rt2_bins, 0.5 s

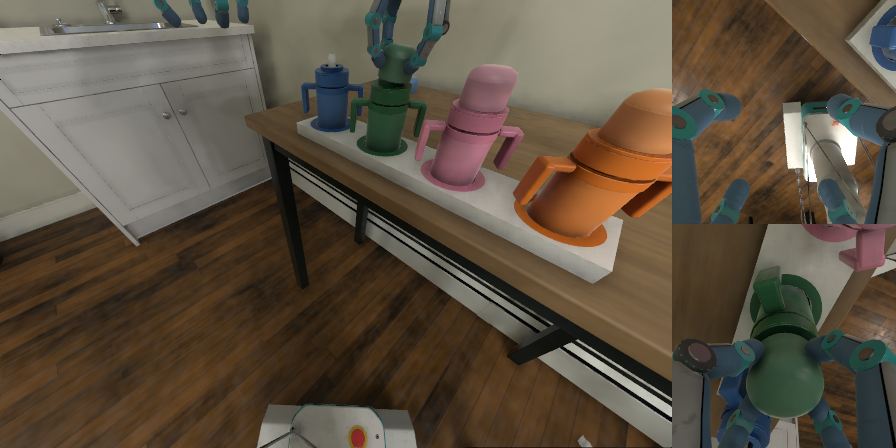R 535 -71 943, 5 11 -99, -38 92 9, 40, tips 0 -26 122, 27 0 122, 0 27 122, -26 0 123. L 573 190 986, 0 0 -100, 65 -76 0, 77, tips 0 46 122, 45 0 123, 0 -45 123, -45 0 123. Base. Camera 159 3 1001, 71 2 -71, 3 -100 0

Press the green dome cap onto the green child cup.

0 130 131 126 116 134 128 205 128 128 128 128 128 128 128 128 128 128 128 128 128 128 128 128 128 128 98 128 128 128 128 128 128 128 128 128 128 128 128 128 128 128
